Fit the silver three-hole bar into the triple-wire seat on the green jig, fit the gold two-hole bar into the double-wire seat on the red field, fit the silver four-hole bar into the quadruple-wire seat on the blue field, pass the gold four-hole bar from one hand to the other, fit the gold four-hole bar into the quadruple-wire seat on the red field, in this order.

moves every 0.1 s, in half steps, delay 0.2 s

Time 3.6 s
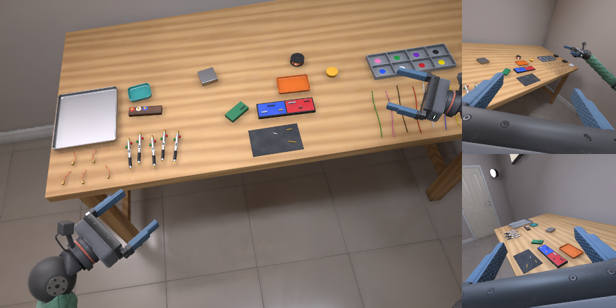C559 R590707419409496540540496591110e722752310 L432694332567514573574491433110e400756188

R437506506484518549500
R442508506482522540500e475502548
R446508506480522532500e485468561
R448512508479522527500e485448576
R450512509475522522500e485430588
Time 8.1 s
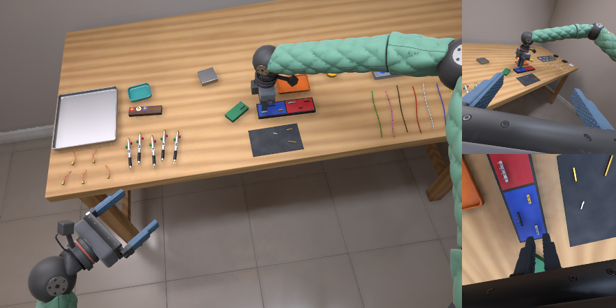C559 R506760448495600500510500401013e615659392 L432694332567514573574491433110e400756187

R497524501
R498522499
R499518497
R499514497e469510504
R501506498e470506502
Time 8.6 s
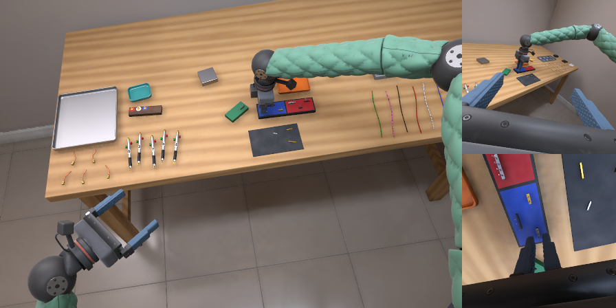C559 R505766448495600500510500401013e613662393 L432694332567514573574491433110e400756187

hold
hold
R502496497500500500497
R502496497500500500496
hold
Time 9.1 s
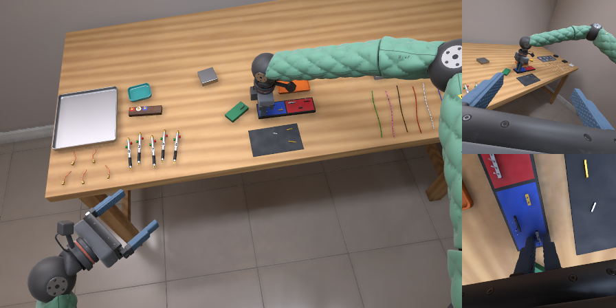C559 R505768448495600500510500401013e611661393 L432694332567514573574491433110e400756187

R499496497500500500497
hold
hold
hold
hold
hold
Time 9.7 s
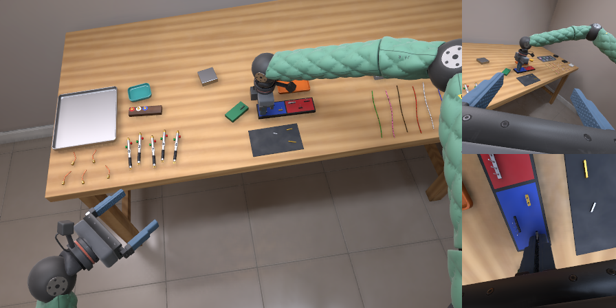C559 R505769448495600499510500401003e611662393 L432694332567514573574491433110e400756187

hold
R499496497
hold
R499496497
R499496497
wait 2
R499482497
R499468497
R499460497
R499462497
R494468499500494500500
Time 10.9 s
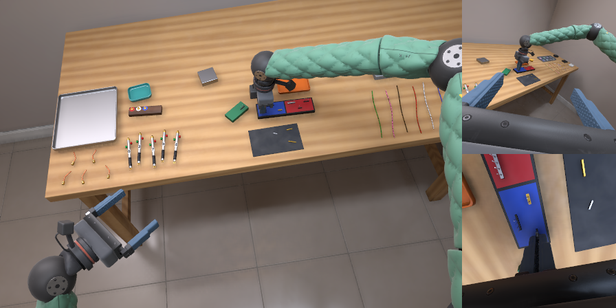C559 R505766448495600499510500401003e612660393 L432694332567514573574491433110e400756187

R488478500500486500500
R482488503500480500500
R473494505500474500500
R466496505501466498500
R464496505501460498500
